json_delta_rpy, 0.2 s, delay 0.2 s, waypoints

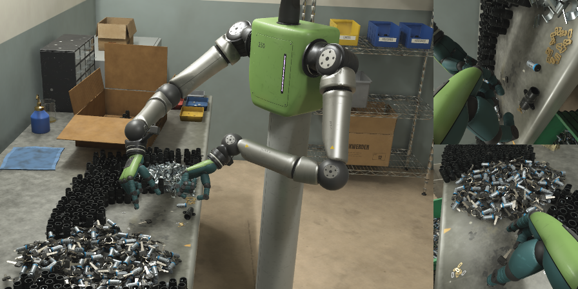R 610 16 82, -25 52 -82, 95 29 -11, 57, tips 15 -1 126, 15 98 126, 7 44 74, -10 40 66, -22 39 59. L 480 66 57, 48 41 -77, -66 76 0, 19, tips 17 -23 106, 17 -71 108, 6 -44 74, -10 -40 66, -21 -39 60. Camera 1420 1349 865, -59 -73 -36, -79 61 4

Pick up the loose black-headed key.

{"right": {"position": {"x": 0.1, "y": 0.0, "z": -1.9}, "rotation": {"roll": -1.2, "pitch": -1.7, "yaw": 3.8}, "grip": 0.56, "thumb": {"thumb_x": -0.1, "thumb_y": 3.0, "thumb_z": -1.7}, "index": {"index_x": 0.4, "index_y": -4.7, "index_z": -0.5}, "middle": {"middle_x": -0.1, "middle_y": -0.5, "middle_z": -0.6}, "ring": {"ring_x": 0.0, "ring_y": 0.1, "ring_z": 0.0}, "little": {"little_x": 0.8, "little_y": -0.3, "little_z": 0.4}}, "left": {"position": {"x": 0.0, "y": -0.1, "z": 0.0}, "thumb": {"thumb_x": -0.1, "thumb_y": 0.4, "thumb_z": 0.5}, "index": {"index_x": 0.0, "index_y": -0.1, "index_z": 0.0}, "middle": {"middle_x": 0.1, "middle_y": -0.1, "middle_z": 0.4}, "ring": {"ring_x": 0.0, "ring_y": 0.0, "ring_z": 0.1}, "little": {"little_x": 0.3, "little_y": 0.0, "little_z": 0.3}}}
